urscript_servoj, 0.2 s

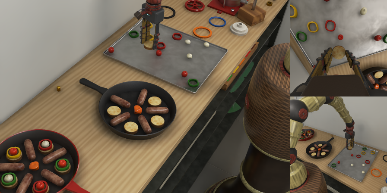R joints 29 37 33 72 0 38 106, 598 -321 98, -1 0 -100, -70 71 0, 50. Torso joints 411. Base. Camera 621 1237 1226, -1 -73 -68, -100 -5 7
servoj([0.5142, 0.6486, 0.5689, 1.2579, -0.0055, 0.6650, 1.8529])
rq_move(159)
set_torso([0.411])
set_base([0.000, 0.000, 0.0000])

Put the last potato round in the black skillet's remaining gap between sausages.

servoj([0.4354, 0.6232, 0.5839, 1.2887, -0.0048, 0.6466, 1.9923])
rq_move(164)
set_base([0.000, 0.000, 0.0003])
